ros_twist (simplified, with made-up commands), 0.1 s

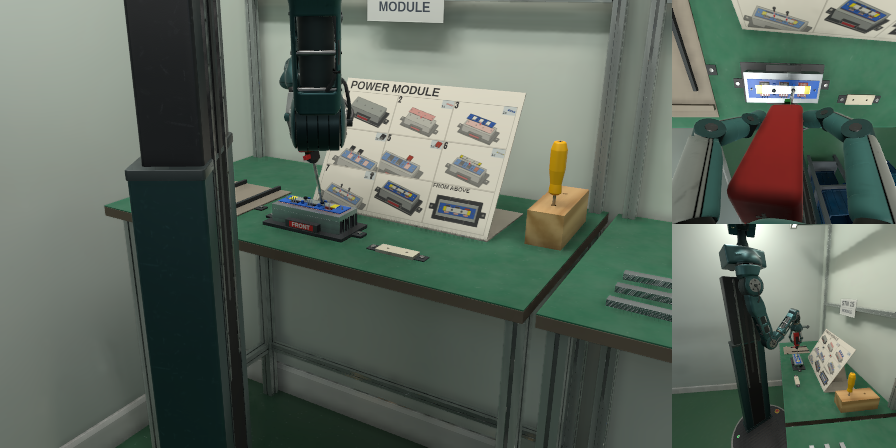R 45 347 997, 3 -6 -100, 50 -87 6, 40, tips 0 -30 152, 26 15 151, -21 12 151. Base. Camera 139 -1014 1303, -3 94 -34, 100 2 -1

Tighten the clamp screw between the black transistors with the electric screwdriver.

twist: {linear: {x: -0.004, y: 0.002, z: 0.000}, angular: {x: 0.00, y: 0.00, z: 0.00}}
gripper: {position: 0.025}
thumb: {thumb_x: 0.000, thumb_y: 0.000, thumb_z: 0.000}
index: {index_x: 0.000, index_y: 0.000, index_z: 0.000}
middle: {middle_x: 0.000, middle_y: 0.000, middle_z: 0.000}
cmd_vel: {linear: {x: 0.000, y: 0.000}, angular: {z: 0.00}}
